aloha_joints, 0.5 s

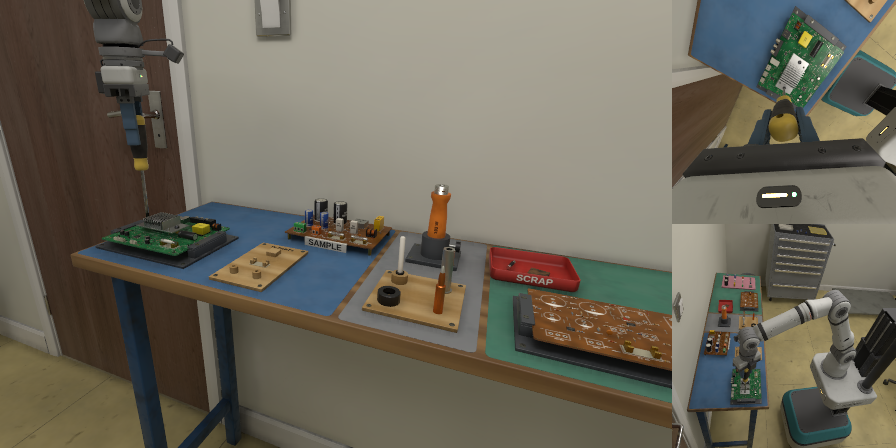R joints -11 23 88 0 68 -108, 605 102 202, 2 0 -100, -87 -49 -1, 33. Torso joints 402. Base. Camera 11 -457 294, 91 26 -33, 28 -96 2
[-0.187, 0.405, 1.538, -0.006, 1.182, -1.892, 0.30, 0.402, 0.000, 0.000, 0.000]

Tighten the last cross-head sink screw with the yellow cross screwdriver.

[-0.190, 0.410, 1.534, -0.011, 1.199, -0.688, 0.22, 0.402, 0.000, 0.000, 0.000]
